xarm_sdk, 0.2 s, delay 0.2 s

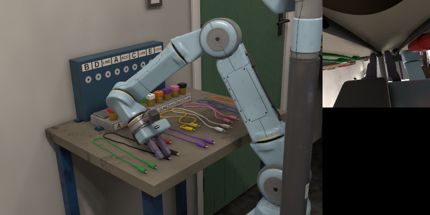R 331 190 15, -71 -4 -70, 6 -100 0, 18. Camera -374 836 504, 69 -64 -34, -70 -72 -5
arm.set_servo_cartesian([331.0, 190.1, 14.5, -179.6, 45.3, 3.7])
arm.set_gripper_position(212)

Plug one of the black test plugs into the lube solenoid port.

arm.set_gripper_position(13)
